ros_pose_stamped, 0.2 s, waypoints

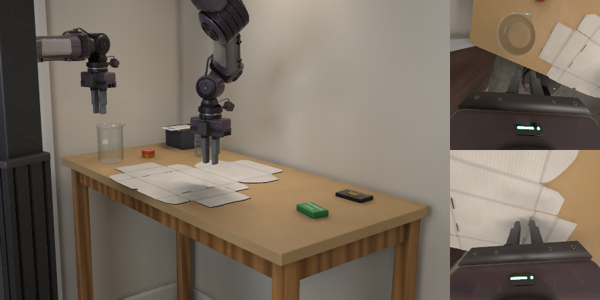R 447 -144 79, 0 0 -100, 4 -100 0, 19. L 428 284 187, 0 -1 -100, 4 -100 1, 19. Base. Camera -844 -1096 450, 80 56 -21, 57 -82 0
right_pose: {position: {x: 0.4475, y: -0.1439, z: 0.0785}, orientation: {x: -1.000, y: -0.022, z: -0.002, w: 0.000}}
right_gripper: {position: 0.0194}
left_pose: {position: {x: 0.4279, y: 0.2841, z: 0.1872}, orientation: {x: 1.000, y: 0.022, z: 0.001, w: 0.003}}
left_gripper: {position: 0.0193}
base: {forward: 0.0000, left: 0.0000, turn_left: 0.000}

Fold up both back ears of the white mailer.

right_pose: {position: {x: 0.4466, y: -0.1438, z: 0.0792}, orientation: {x: -1.000, y: -0.022, z: -0.002, w: 0.000}}
left_pose: {position: {x: 0.4269, y: 0.2842, z: 0.1878}, orientation: {x: 1.000, y: 0.022, z: 0.001, w: 0.003}}
base: {forward: 0.0266, left: 0.0070, turn_left: -0.114}
